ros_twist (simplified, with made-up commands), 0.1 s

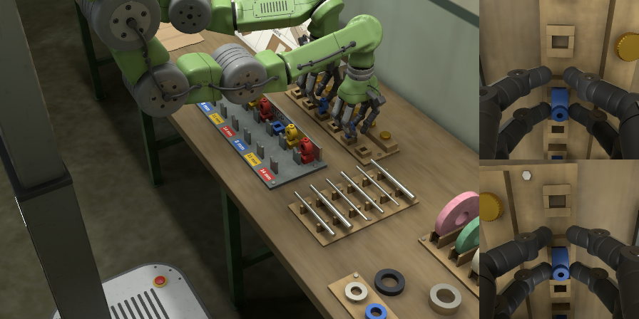R 599 -211 64, -1 0 -100, -100 0 1, 10, tips 18 -13 147, 18 14 147, -18 17 146, -18 -14 147. L 600 -58 64, 0 0 -100, 100 0 0, 9, tips 18 10 147, 18 -14 147, -18 -14 147, -18 17 146. Base. Camera -182 -1154 1001, 34 68 -65, 88 -48 -4

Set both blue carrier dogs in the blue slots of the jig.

right_twist: {linear: {x: 0.000, y: 0.000, z: 0.000}, angular: {x: 0.00, y: 0.00, z: 0.00}}
right_gripper: {position: 0.002}
right_thumb: {thumb_x: 0.000, thumb_y: 0.016, thumb_z: 0.000}
right_index: {index_x: 0.000, index_y: -0.014, index_z: 0.000}
right_middle: {middle_x: 0.000, middle_y: 0.016, middle_z: -0.003}
right_ring: {ring_x: 0.000, ring_y: -0.022, ring_z: 0.001}
left_twist: {linear: {x: 0.000, y: 0.000, z: 0.000}, angular: {x: 0.00, y: 0.00, z: 0.00}}
left_gripper: {position: 0.000}
left_thumb: {thumb_x: 0.000, thumb_y: -0.014, thumb_z: 0.000}
left_index: {index_x: 0.000, index_y: 0.014, index_z: 0.000}
left_middle: {middle_x: 0.000, middle_y: -0.009, middle_z: 0.001}
left_ring: {ring_x: 0.000, ring_y: 0.016, ring_z: 0.001}
cmd_vel: {linear: {x: 0.000, y: 0.000}, angular: {z: 0.00}}
